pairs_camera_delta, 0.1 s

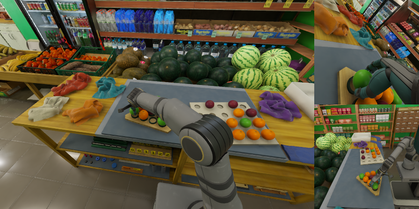R -132 31 696, -2 69 72, -32 -69 65, 48, tips 13 9 105, 18 69 105, 3 69 105. Base. Camera 577, 0 -73 -69

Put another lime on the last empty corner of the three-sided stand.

position x=+0 y=+8 z=+7 rotation rx=-0.1 ry=-0.2 rz=+0.1 grip=-15 thumb thumb_x=+0 thumb_y=+11 thumb_z=-1 index index_x=-1 index_y=-6 index_z=+0 middle middle_x=+0 middle_y=-3 middle_z=-1 | base forward=+0 left=+0 turn_left=+0.0
